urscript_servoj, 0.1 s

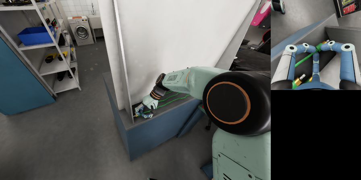R joints -18 25 94 29 65 -66, 401 264 8, -32 42 -85, 42 86 27, 15, tips 0 -10 132, 20 11 132, -12 8 133. Torso joints 149. Base. Head 12 44. Camera 63 227 543, 71 15 -69, 21 -98 0
servoj([-0.3116, 0.4429, 1.6364, 0.5149, 1.1263, -1.1586])
rq_move(228)
set_thumb([0.000, -0.010, 0.132])
set_index([0.020, 0.011, 0.132])
set_middle([-0.012, 0.008, 0.133])
set_torso([0.149])
set_base([0.000, 0.000, 0.0000])
set_head([0.2067, 0.7655])

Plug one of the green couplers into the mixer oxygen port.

rq_move(255)
set_thumb([0.000, -0.008, 0.130])
set_index([0.014, 0.009, 0.130])
set_middle([-0.006, 0.003, 0.130])
